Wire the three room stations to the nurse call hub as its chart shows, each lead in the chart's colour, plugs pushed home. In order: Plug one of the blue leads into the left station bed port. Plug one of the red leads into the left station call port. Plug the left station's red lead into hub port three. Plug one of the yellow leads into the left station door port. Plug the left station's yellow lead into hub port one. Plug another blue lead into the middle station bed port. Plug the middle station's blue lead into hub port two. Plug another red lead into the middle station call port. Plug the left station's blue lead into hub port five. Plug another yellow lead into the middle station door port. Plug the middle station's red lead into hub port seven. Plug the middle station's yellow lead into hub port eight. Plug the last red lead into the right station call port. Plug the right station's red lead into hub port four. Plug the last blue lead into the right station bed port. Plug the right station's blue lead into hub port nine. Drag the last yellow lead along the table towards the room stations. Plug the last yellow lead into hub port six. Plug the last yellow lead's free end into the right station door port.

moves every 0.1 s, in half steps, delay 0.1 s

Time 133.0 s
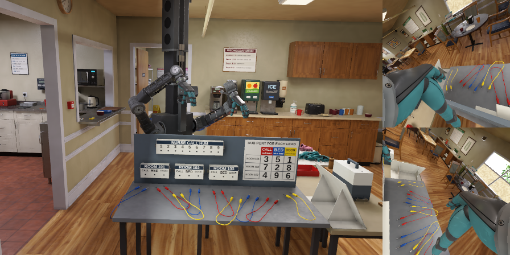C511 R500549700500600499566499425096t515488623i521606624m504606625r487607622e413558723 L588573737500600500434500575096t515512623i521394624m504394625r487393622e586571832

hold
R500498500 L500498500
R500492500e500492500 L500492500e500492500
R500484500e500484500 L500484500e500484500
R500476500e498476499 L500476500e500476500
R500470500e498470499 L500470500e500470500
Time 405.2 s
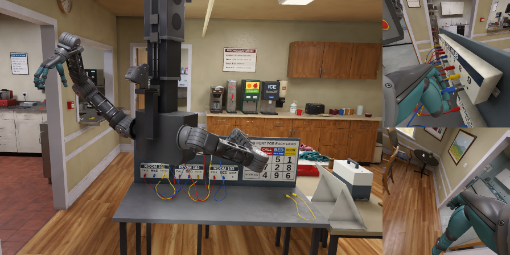C511 R352518567499600499446499416096t515488623i521606624m504606625r487607622e351527657 L554637711500587549600500499001t517464605i518440607m507455562r490457555e591610597

hold
hold
hold
hold
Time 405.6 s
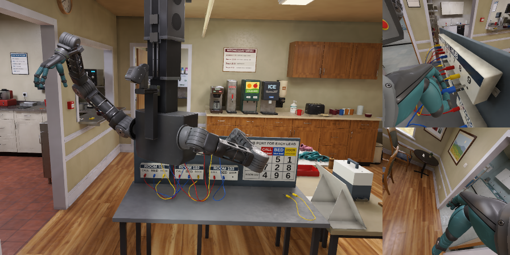C511 R352518567500600499446499416096t515488623i521606624m504606625r487607622e351527657 L554637711500587549600500499002t518465606i519440607m507455562r490457555e591610597

hold
hold
hold
hold
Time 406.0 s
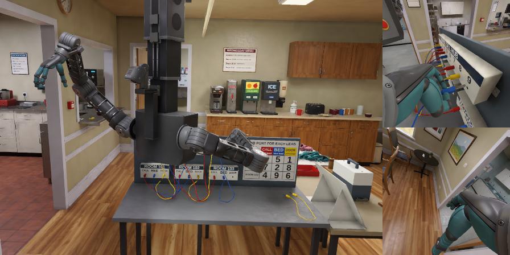C511 R352518567500600499446499416096t515488623i521606624m504606625r487607622e351527657 L554637711500587549600500499002t518465606i519440607m507455562r490457555e591610597

hold
hold
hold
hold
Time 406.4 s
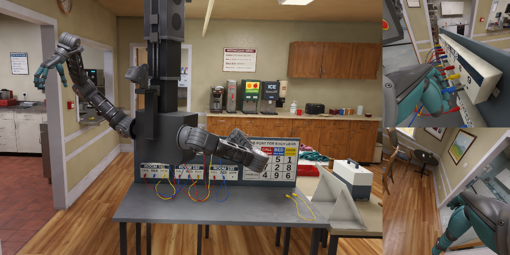C511 R352518567499600499446499416096t515488623i521606624m504606625r487607622e351527657 L554637711500587549600500499002t518465606i519440607m507455562r490457555e591610597

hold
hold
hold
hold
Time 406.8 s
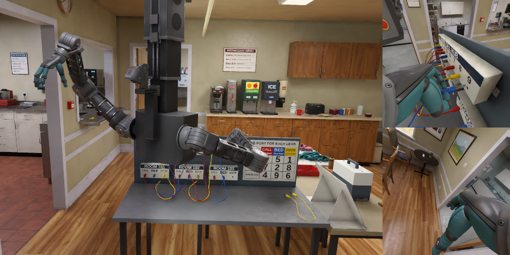C511 R352518567499600499446499416096t515488623i521606624m504606625r487607622e351527657 L554637711500587549600500499002t518465606i519440607m507455562r490457555e591610597

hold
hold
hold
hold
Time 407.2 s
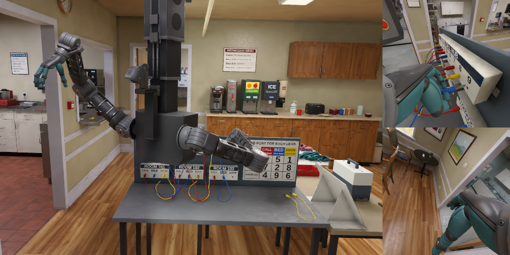C511 R352518567499600499446499416096t515488623i521606624m504606625r487607622e351527657 L554637711500587549600500499002t518465606i519440607m507455562r490457555e591610597

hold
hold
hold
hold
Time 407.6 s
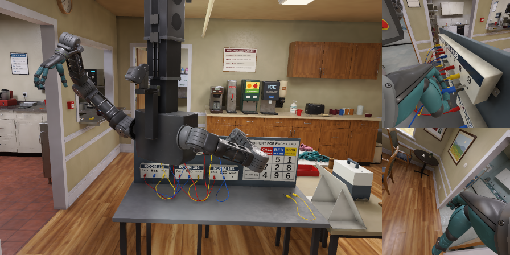C511 R352518567499600499446499416096t515488623i521606624m504606625r487607622e351527657 L554637711500587549600500499002t518465606i519440607m507455562r490457555e591610597

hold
L502502501
L500506503
L500512503
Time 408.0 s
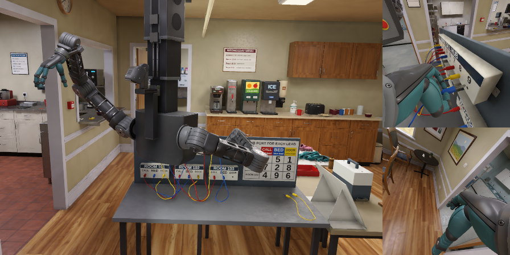C511 R352518567499600499446499416096t515488623i521606624m504606625r487607622e351527657 L554637711500587550600500499002t518465606i519440607m507455562r490457555e591610597

L500514503
L503514503
L502508507
L502502510
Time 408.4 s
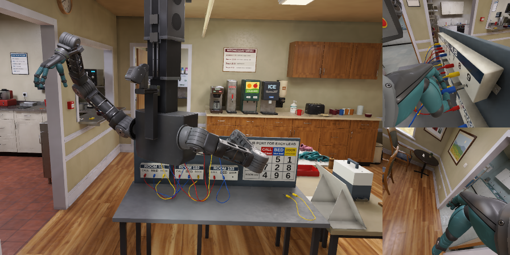C511 R352518567499600499446499416096t515488623i521606624m504606625r487607622e351527657 L555640712500587549600500499002t518465606i519440607m507455562r490457555e590611597

L501498511
L501498508
L499498504i501511493
L499496504
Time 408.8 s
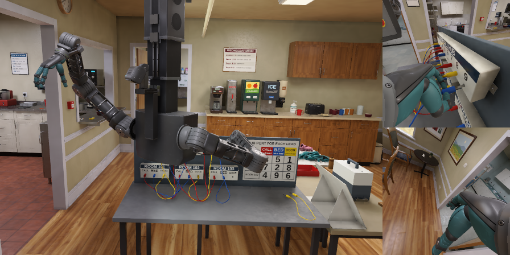C511 R352518567500600499446499416096t515488623i521606624m504606625r487607622e351527657 L555640714500587549600500499002t518465606i519440607m507455562r490457555e590611599

L500494503
L500494503
hold
hold
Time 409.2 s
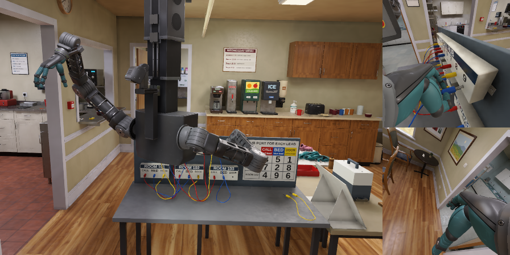C511 R352518567500600499446499416096t515488623i521606624m504606625r487607622e351527657 L555639714500587549600500499002t518465606i518441607m507455562r490457555e590611600

L500498500
hold
hold
hold
L500500503
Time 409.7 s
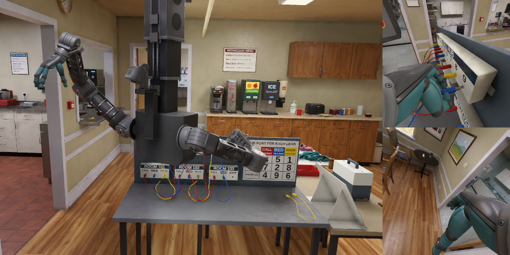C511 R352518567500600499446499416096t515488623i521606624m504606625r487607622e351527657 L555639714500587549600500499002t518465606i518441607m507455562r490457555e590611600

L499498507
L500498510
L500498513
L500498516t501491496i502511492
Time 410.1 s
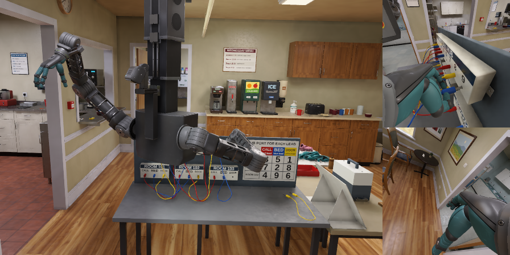C511 R352518567500600499446499416096t515488623i521606624m504606625r487607622e351527657 L555639715500587549600500499002t518465606i518441607m507455562r490457555e590611601

L500498518t502488495i503513491
L501498521t503486494i504515490
L502498520t503484492i504517488
L502496520t503482490i504518486
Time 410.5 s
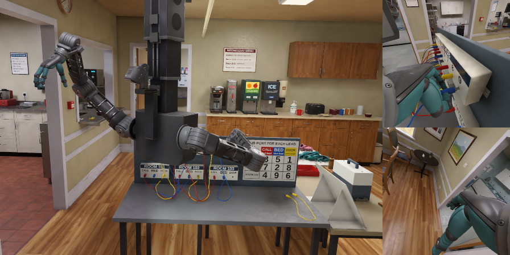C511 R352518567499600499446499416096t515488623i521606624m504606625r487607622e351527657 L555639717500587549600500499002t517465606i518441607m507455562r490457555e589611604

L502496525t504480489i505520485
L503496528
L501496530t505479487i504519488
L502496525i504519487
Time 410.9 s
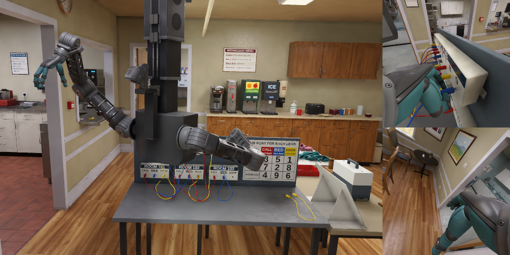C511 R352518566499600499446499416096t515488623i521606624m504606625r487607622e351527657 L555639720500587549600500499002t515465606i518440607m507455562r490457555e588611606

L504496524
L502496523
hold
hold
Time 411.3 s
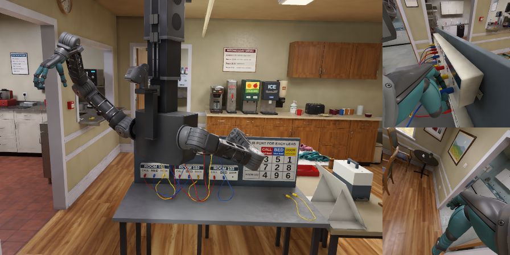C511 R352518566499600499446499416096t515488623i521606624m504606625r487607622e351527657 L555639721500587549600500500001t514464605i518440608m507455562r490457555e588611608

hold
hold
L501498508t503489495i502511494
L501502498t501500500i500501500
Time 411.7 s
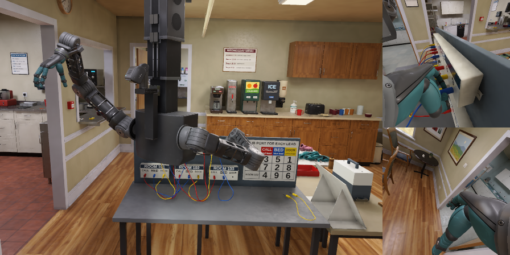C511 R352518566499600499446499416096t515488623i521606624m504606625r487607622e351527657 L555639721500587549600500500001t514464605i518440608m507455562r490457555e588611608

L501502496t500503501i500498500
Lt500505501i500496500
Lt499505501i499496499
Lt500503500i500497500
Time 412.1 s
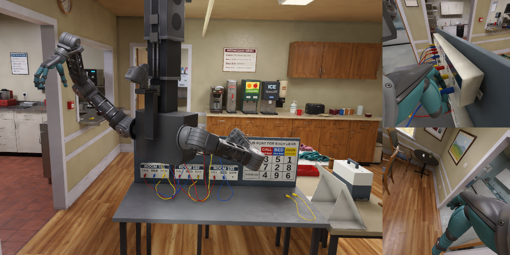C511 R352518567499600499446499416096t515488623i521606624m504606625r487607622e351527657 L555639721500587550600500499006t514467606i518437608m507455562r490457555e588611607

Lt501502500m500501505r500502504
Lt503502500i500499500m500502507r500501505
L498500499m500501509r500501505
L500498497r500501506
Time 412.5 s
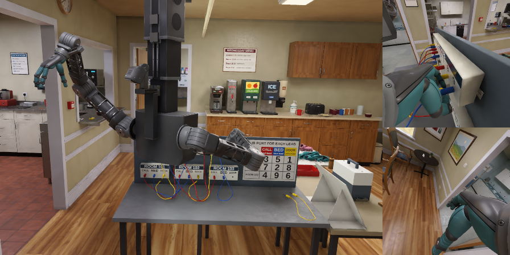C511 R352518567499600499446499416096t515488623i521606624m504606625r487607622e351527657 L555639721500587549600500499009t516470606i518435608m507457568r490458559e588611607

L501494496m500499504
L501486493m500499503r500501504
L501476486t500503500i499498500r500501502
L509468471500504500500
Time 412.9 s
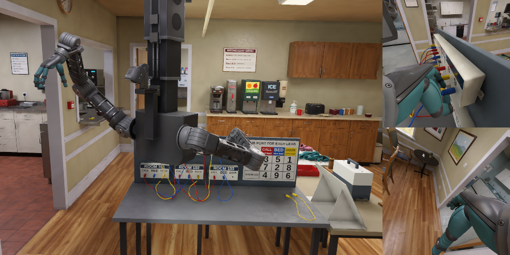C511 R352518567499600500446499416096t515488623i521606624m504606625r487607622e351527657 L555637720500587549600500499011t517471606i518434607m507456574r490459565e589611606

L523464457500508500500
L553484448500518500500i500499500
L583508444500528500500
L597522442500534500500
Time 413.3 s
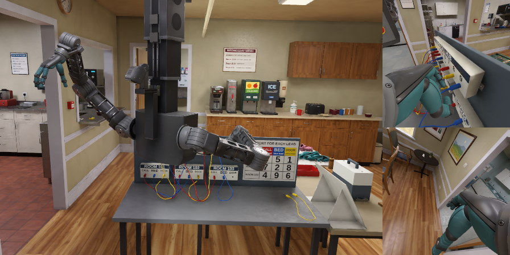C511 R352518567499600500446499416096t515488623i521606624m504606625r487607622e351527657 L563632711505587549599500490014t517474606i517432607m507456574r490460566e591608597

L598524444500534500500
L597528445500534500500
L594532445500534500500
L590536447500536500500
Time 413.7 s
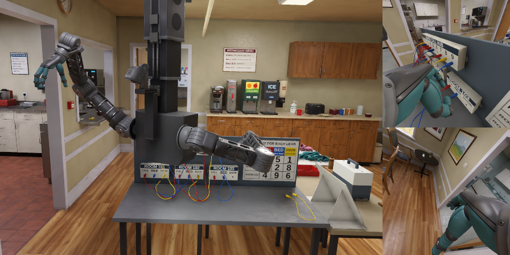C511 R352518567499600500446499416096t515488623i521606624m504606625r487607622e351527657 L583637699517587547594500466015t517474606i517432607m507456574r490460566e593604579

L586538452500540500500
L582542454500542500500
L579546454500542500500
L579548454500540500500
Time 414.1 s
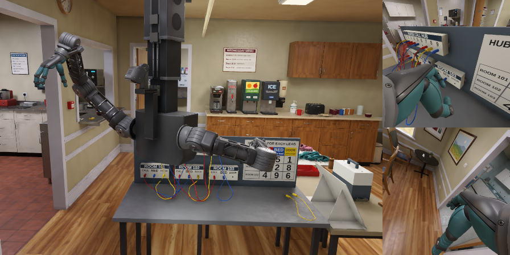C511 R352518567499600500446499416096t515488623i521606624m504606625r487607622e351527657 L601646689529587540581501441015t517474606i517432607m507456574r490460566e591599566

L581548455500540500500
L582548454498540499500
L581548455498540499500
L581546455500542500500
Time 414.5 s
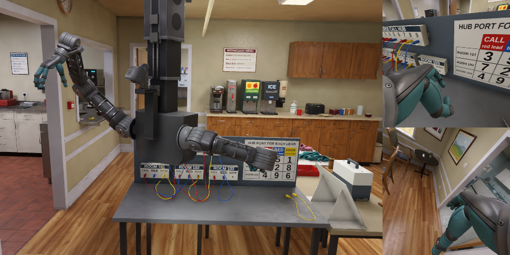C511 R352518567499600500446499416096t515488623i521606624m504606625r487607622e351527657 L618655679539587530561500421015t517474606i517432607m507456574r490460566e590595559

L581548455500542500500
L581546455500542497500
L581548455500540497500
L582548456500540500500
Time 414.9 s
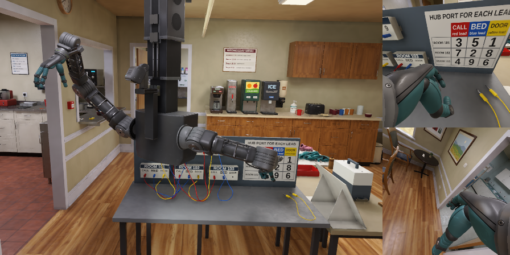C511 R352518567499600500446499416096t515488623i521606624m504606625r487607622e351527657 L637666668547587516532500405015t517474606i517432607m507456574r490460566e589595558

L582548456500542500500
L582546456498542499500
L581550458498540499500
L580552462498538499500e497544523
